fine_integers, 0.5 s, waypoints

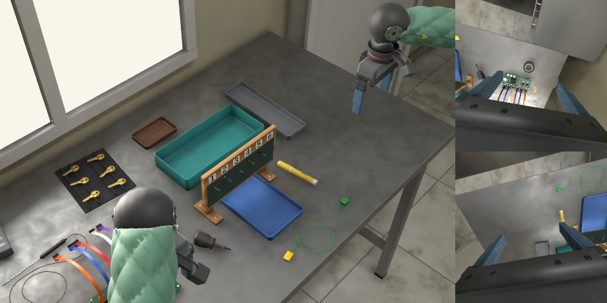R 733 -336 244, 0 0 -100, 0 100 0, 110. L 681 391 287, 0 0 -100, 0 100 0, 110. Base. Camera 277 641 1093, 49 -50 -71, -72 -69 -1
73326,-33607,24371,0,-31404,20,11000,68103,39065,28664,11,-31407,-1,11000,0,0,0

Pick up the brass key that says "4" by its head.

73394,-33561,24367,0,-31406,14,11000,68168,39139,28593,13,-31408,-4,11000,3080,-122,-774
